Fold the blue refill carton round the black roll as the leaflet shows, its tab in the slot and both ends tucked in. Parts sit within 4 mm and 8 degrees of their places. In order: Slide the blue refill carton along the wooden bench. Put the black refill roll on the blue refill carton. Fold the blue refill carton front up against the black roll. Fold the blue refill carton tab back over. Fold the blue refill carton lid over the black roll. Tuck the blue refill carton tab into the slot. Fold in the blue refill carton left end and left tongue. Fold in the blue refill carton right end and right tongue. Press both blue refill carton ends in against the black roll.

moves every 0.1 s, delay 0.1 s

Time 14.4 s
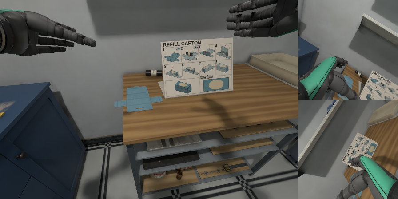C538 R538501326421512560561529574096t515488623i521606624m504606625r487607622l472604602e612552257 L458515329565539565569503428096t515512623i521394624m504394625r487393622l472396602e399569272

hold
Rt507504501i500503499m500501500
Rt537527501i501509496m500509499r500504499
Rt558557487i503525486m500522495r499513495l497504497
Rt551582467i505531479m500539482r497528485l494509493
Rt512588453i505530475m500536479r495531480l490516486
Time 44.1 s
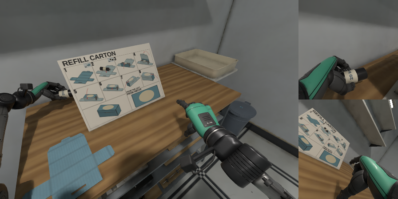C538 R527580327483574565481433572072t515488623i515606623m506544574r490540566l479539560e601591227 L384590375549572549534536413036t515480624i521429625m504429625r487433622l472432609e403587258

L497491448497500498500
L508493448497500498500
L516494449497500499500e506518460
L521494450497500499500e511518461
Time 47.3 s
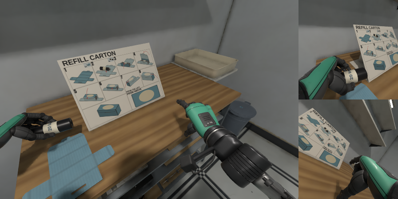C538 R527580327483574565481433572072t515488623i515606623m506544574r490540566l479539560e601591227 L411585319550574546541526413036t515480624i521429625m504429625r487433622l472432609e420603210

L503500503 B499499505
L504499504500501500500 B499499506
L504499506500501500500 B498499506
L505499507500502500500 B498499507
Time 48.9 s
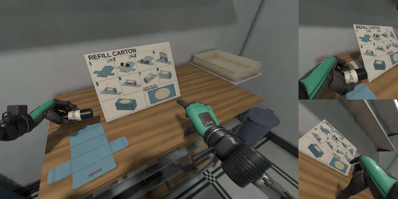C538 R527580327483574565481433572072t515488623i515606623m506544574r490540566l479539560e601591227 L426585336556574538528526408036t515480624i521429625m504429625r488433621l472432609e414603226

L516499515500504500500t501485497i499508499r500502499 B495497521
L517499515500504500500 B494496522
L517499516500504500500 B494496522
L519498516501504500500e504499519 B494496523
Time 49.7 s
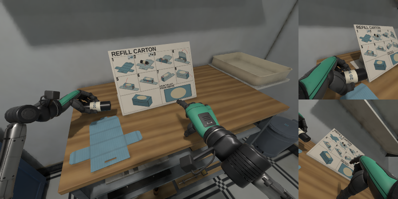C538 R527580327483574565481433572072t515488623i515606623m506544574r490540566l479539560e601591227 L442585350560574530515526405036t515480624i520429626m504429625r488433621l472432609e415601241

L521499515500505500500 B494496525
L522499515500505500500 B494496525
L522499515501505500500 B494495525
L523499514501504500500 B493495525
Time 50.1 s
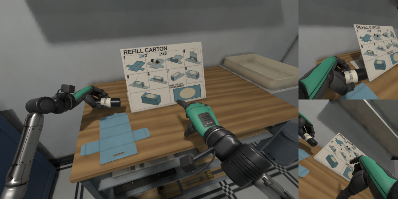C538 R527580327483574565481433572072t515488623i515606623m506544574r490540566l479539560e602591227 L452585357562574525508526404036t515480624i520429626m504429625r488433621l472432609e417600249

L523499514500504500500 B493496526
L523498513500505500500 B494496526
L522499513500505499500 B494496525
L524500513500505499500i500508498r500501500 B494496525
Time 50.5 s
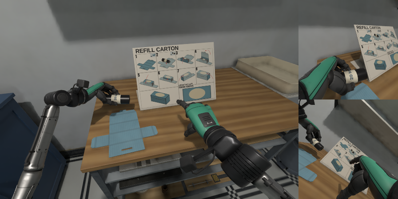C538 R527580327483574565481433572072t515488623i515606623m506544574r490540566l479539560e601591226 L463585363565574520500526403036t515480624i520429626m504429625r488433621l472432609e421598258

L524499512500505500500 B494496525
L523498511500504500500 B494495525
L523499510501504500500 B494496524
L524499510501504500500 B494496524
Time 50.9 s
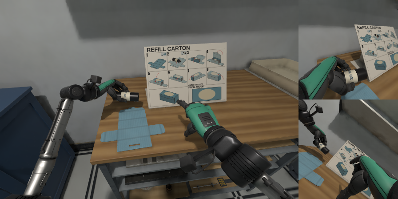C538 R527580327483574565481433572072t515488623i515606623m506544574r490540566l479539560e601591227 L473585368566574516493526404036t515480624i521429626m504429625r487432621l472432609e425595264

L522499510500504500500 B494496523
L522499509500505500500 B494496523
L522499508500505500500 B494497522
L521499508500504500500 B495496521
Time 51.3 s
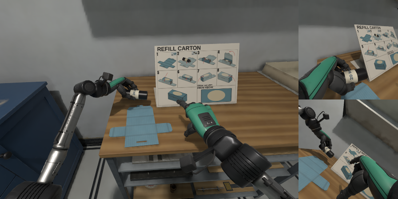C538 R527580327483574565481433572072t515488623i515606623m506544574r490540566l479539560e601591227 L483585372566574510486526404036t515480624i521429626m504429625r487432621l472432609e429593270

L521499507501503500500 B495496520
L521499507501503500500 B495497520
L520499506500504500500 B495497520
L517498506500504500500 B495497519
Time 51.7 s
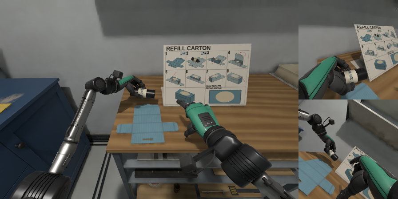C538 R527580327483574565481433572072t515488623i515606623m506544574r490540566l479539560e601591227 L491585375567574508482526405036t515480624i521429626m504429625r487432621l472432609e433590274

L517499505500503500500 B496497517
L518499504500503500500 B496497516
L516499504500503500500 B496497516
L515499503500503500500 B496498515
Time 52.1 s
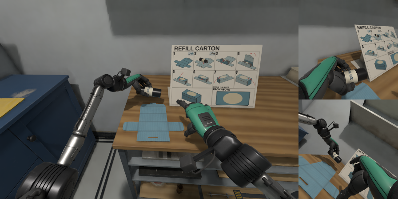C538 R527580327483574565481433572072t515488623i515606623m506544574r490540566l479539560e601591227 L498585376567574504477526406036t515480624i521429626m504429625r487432621l472432609e437587277

L513498503 B497498513
L512499503500502500500 B497498512
L512499502500502500500 B497498511
L511499502500502500500 B497498510
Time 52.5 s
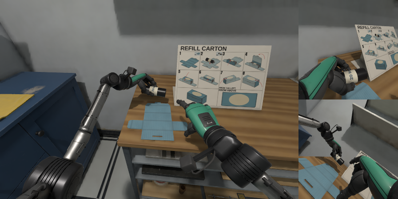C538 R527580327483574565481433572072t515488623i515606623m506544574r490540566l479539560e601591227 L504585378567574502474526407036t515480624i521429626m504429625r487432621l472432609e440585280

L509499501 B498498509
L507499501501501500500 B498499508
L506499501 B499499506
L505499501500501500500 B499499505
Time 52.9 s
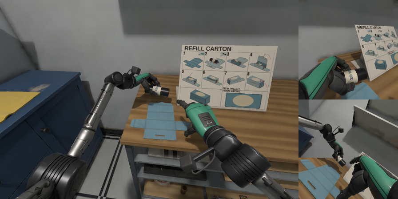C538 R527580327483574565481433572072t515488623i515606623m506544574r490540566l479539560e601591227 L507585378567574501472526408036t515480624i521429626m504429625r487432621l472432609e442584281

L504499501 B499500504
hold
L500499500 B500500501
L500499500
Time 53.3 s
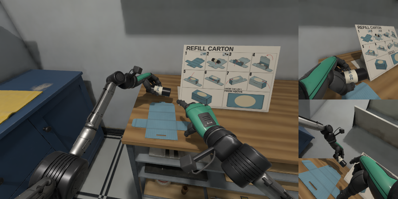C538 R527580327483574565481433572072t515488623i515606623m506544574r490540566l479539560e602591227 L508585379567574500472526408036t515480624i521429626m504429625r487432621l472432609e443583282

L501499500500501500500
hold
hold
hold
hold
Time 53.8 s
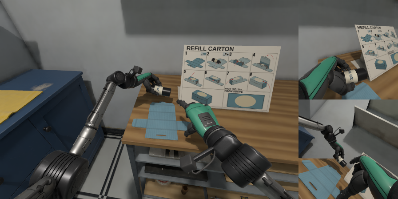C538 R527580327483574565481433572072t515488623i515606623m506544574r490540566l479539560e601591227 L508585379567574500471526408036t515480624i521429626m504429625r487432621l472432609e443583282

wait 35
Lt502485497
hold
hold
hold
hold
hold
hold
hold
hold
hold
hold
hold
hold
hold
hold
Rt500503501i500490502 L499501479500496500500e481514486
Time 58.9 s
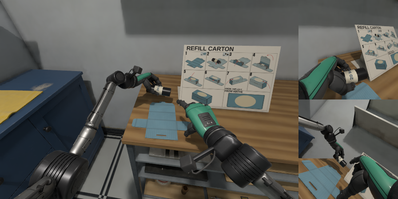C538 R527580327483574565481433572072t515488623i515606623m506544574r490540566l479539560e601591227 L508585379567574500471526408036t515480624i521429626m504429625r487432621l472432609e443583282

R499499499t500508501i500488502 L499503456500493500500e468527471
Rt500512501 L499505444500493500500
R498499499t500506500i500494500 L500504445500493500500
Rt500505500 L500505446499492500500t500485497
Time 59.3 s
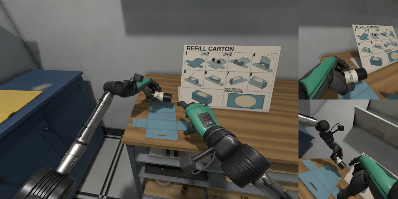C538 R526580327483574565481433572056t515497624i515594625m506544574r490540566l479539560e601591227 L508586362567574507480527406036t516480624i521429626m504429625r487432621l472432609e433595267

R500500500t500503500i500496500 L500505449499493500500
R499499499i499500500 L500503458499494500500
Ri500501500 L500502469500496500500
L500501483500498500500
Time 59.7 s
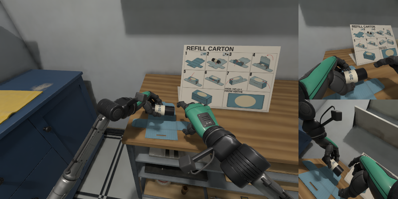C538 R526580327483574565481433572052t515501624i515591625m506544574r490540566l479539560e601592227 L508588342566574513490526404036t515480624i521429626m504429625r487432621l472432609e430603252

hold
hold
R499500500
hold
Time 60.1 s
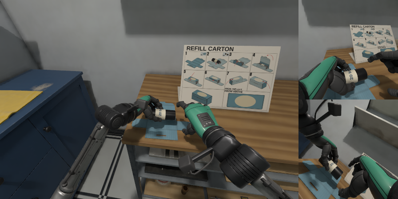C538 R526580327483574565481433572052t515501624i515592625m506544574r490540566l479539560e601592227 L508588340566574514491526404036t515480624i521429626m504429625r487432621l472432609e430603251

hold
L502513501499501498500
L505524502499502496500
L505525502500501496500
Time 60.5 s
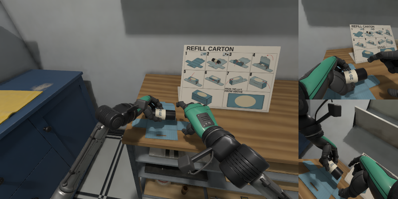C538 R526580327483574565481433572052t515501624i515592625m506544574r490540566l479539560e600592228 L509592340567573513490526404036t515480624i521429626m504429625r487432621l472432609e430604249

L503517502501501497500
L502511500
L501507500500500499500
L500505500
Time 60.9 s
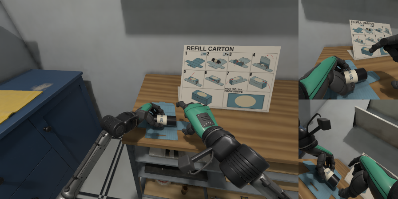C538 R526580327483574565481433572052t515501624i515592625m506544574r490540566l479539560e601592227 L510599341570570512490527404036t515480624i521429626m504429625r487432621l472432609e430605246

L500503500
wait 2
Lt500493499i500504499m500502499r500501500
Lt500501500i500501500m500501500r500501500
Li500499500m500499500r500499500l500499500
Lt500501500i500498500m500498500r500498500l500498500
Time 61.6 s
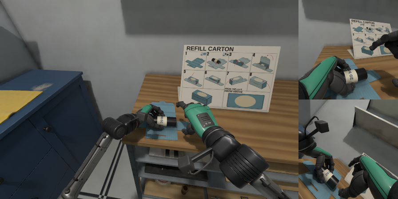C538 R526580327483574565481433572052t515501624i515592625m506544574r490540566l479539560e601592228 L510600341570570512490527404038t515481624i521428626m504428625r487432622l472432609e430605246

Lt500502500i500498500m500497500r500497500l500497500
Lt500503500i500497500m500497500r500496500l500496500
Lt500508500i500492500m500492500r500489500l500487500
Li500491500m500492500r500488500l501488500
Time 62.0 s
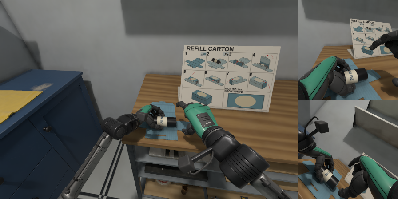C538 R526580327483574565481433572052t515501624i515592625m506544574r490540566l479539560e601592227 L510600341570570512490526404046t515485624i521424626m504424625r487427622l472426610e430605246

Lt500504500i500494500
Ll500495499
hold
hold
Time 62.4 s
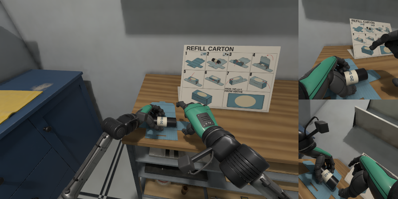C538 R526580327483574565481433572052t515501624i515592625m506544574r490540566l479539560e601592228 L510600341570570512490527404056t515489624i521418626m504418625r487418622l473416609e430605246

Ll500499500
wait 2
L496491499t500505500i500494500m500495500r500494500l500495500
R501499500500501500500 L492482498t500509500i500490500m500490500r500490500l500494500
L491476497
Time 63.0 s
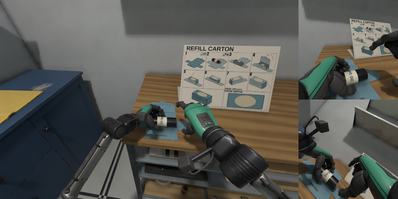C538 R526580327483574565481433572052t515501624i515592625m506544574r490540566l479539560e600592227 L509597341570570513491527404061t515491625i521415626m504415625r487414622l472412609e429604247

L491476497500500501500l500496499
L487478496500502503500t500502500
L482482497501505505500
R499500500 L481488499502510508500
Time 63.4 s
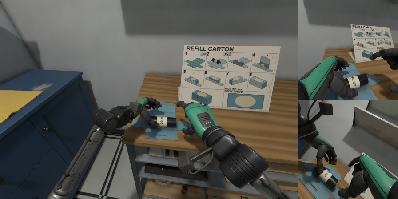C538 R526580327484574565481433572052t515501624i515592625m506544574r490540566l479539560e600592228 L504588339568572512488527404075t515498625i521408626m504408625r487408622l472407608e424602250

R498500500499500500500 L484494500502513511500
R495501499498502500500 L487497501502514512500
R491502498496504500500 L490497501503515512500
R488502497495504500500 L491497501503515512500
